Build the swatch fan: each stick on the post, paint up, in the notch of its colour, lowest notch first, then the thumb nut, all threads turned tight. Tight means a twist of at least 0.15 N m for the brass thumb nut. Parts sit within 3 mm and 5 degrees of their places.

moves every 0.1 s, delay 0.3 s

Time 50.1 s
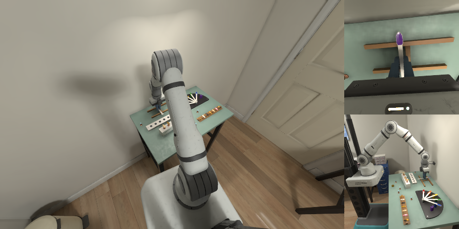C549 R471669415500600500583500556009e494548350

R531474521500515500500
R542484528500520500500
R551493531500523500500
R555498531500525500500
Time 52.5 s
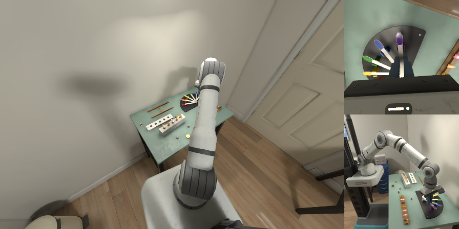C549 R556663446500600500581500442009e538565364

R501501499
R501503499
R501503500
R500505500
R500506500
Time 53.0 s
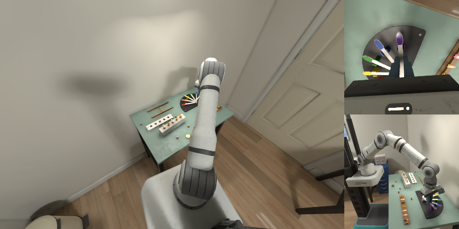C549 R556663446500600500581500442009e538565364

R500507500
R500507500
R500505500
R500503499
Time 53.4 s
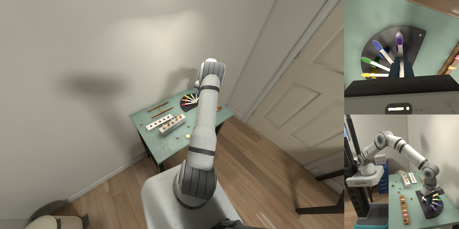C549 R557666446500600500581500442009e539566365

hold
hold
R500501500500500500510
R500501500500500500509
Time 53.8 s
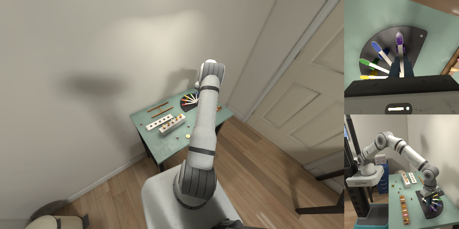C549 R557667446500600500581500442009e539567365

hold
hold
hold
hold
R500497500
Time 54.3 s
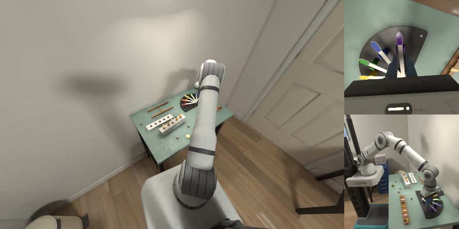C549 R557668446500600500581500442018e539567365

R500492500
R500484500
R500477499
R497473494500494500500
R492473484500485500500
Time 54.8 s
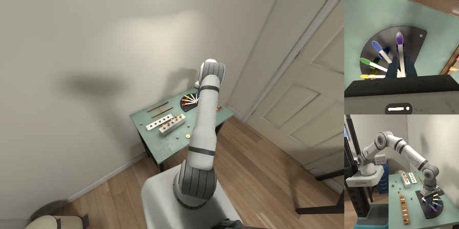C549 R557666446500600500581500442018e539566365

R484477469500471500522
R477484454499457500500
R473491443499446500500
R472496438500441500500
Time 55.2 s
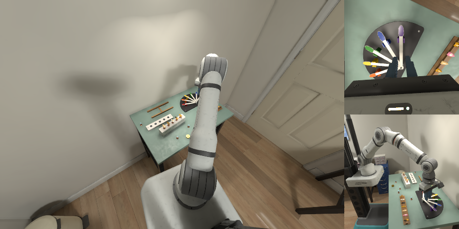C549 R555656442500600500588500453018e537559361

R473498436500440501500
R474499435499439500500
R475500435499439500500
R477500434499439500500
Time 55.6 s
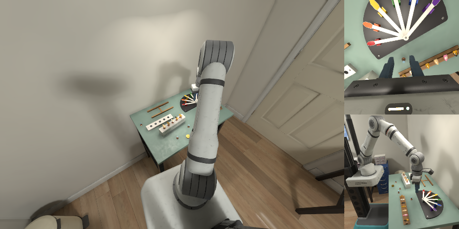C549 R544652420500600501597500525040e532542347

R479499434499439501500
R480499434499439500500
R481502434500440500500
R483506434500440500500
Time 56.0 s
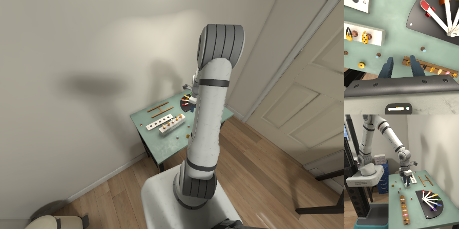C549 R534652394500600500546500589040e526529331

R486512440499445501500
R489518450499454500500
R492522465499468500500
R496523481499483500500
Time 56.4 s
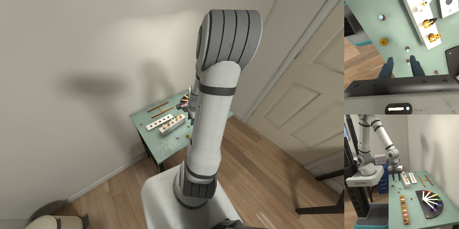C549 R527654367501600501465499594040e522520315

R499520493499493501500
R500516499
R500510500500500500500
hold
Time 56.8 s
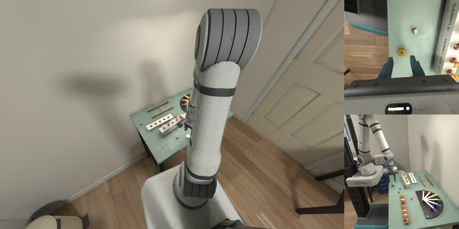C549 R524664355500600500432500573040e522521316

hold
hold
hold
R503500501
